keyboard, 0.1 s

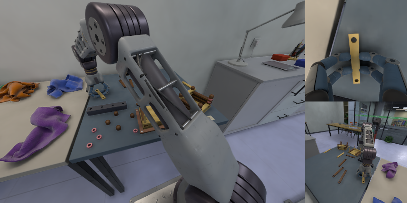R -332 378 535, 1 100 0, 76 -1 65, 16, tips 19 -18 130, 18 14 130, -18 14 130, -18 -16 130. Base. Head -20 39. Camera 375, 0 63 78, 100 0 0

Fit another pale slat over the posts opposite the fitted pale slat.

> d3 r8 s1 q1 x16
